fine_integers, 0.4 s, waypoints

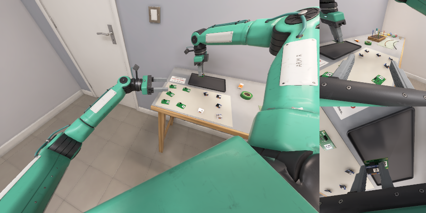R 608 -545 83, -26 -17 -95, 58 -81 -2, 26. L 545 -248 120, -37 -93 0, -93 37 1, 75. Camera 128 -34 461, 61 -27 -74, -40 -92 0
60771,-54499,8309,28752,9315,-4709,2600,54453,-24817,12038,9328,-13637,9177,7491

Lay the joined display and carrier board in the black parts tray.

62059,-58247,4283,27537,11573,-4778,1385,54473,-24859,12038,9217,-13706,9271,7491
